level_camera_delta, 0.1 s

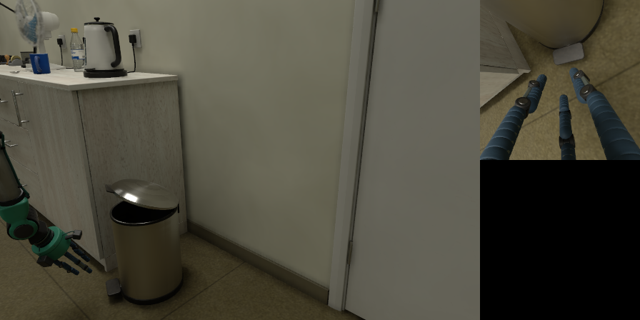R -577 755 1038, 30 85 43, 81 1 -58, 48. Camera 924, 0 32 95, 100 1 0

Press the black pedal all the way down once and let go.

R490487495499501500540
